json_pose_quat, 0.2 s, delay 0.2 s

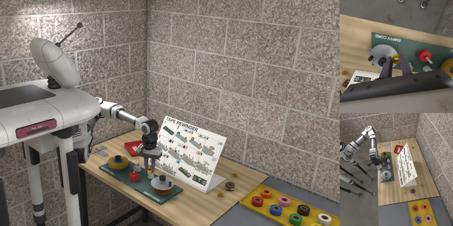R 556 -132 138, 1 -1 -100, -42 91 -1, 22. Base. Camera -455 -1160 996, 69 62 -36, 68 -73 3
{"arm": {"position": [0.556, -0.132, 0.138], "rotation": [0.002, -0.215, 0.977, -0.006], "gripper": 0.022}, "base": [0.000, 0.000, 0.000]}

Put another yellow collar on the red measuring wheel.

{"arm": {"position": [0.566, -0.033, 0.136], "rotation": [0.002, -0.205, 0.979, -0.003], "gripper": 0.000}}
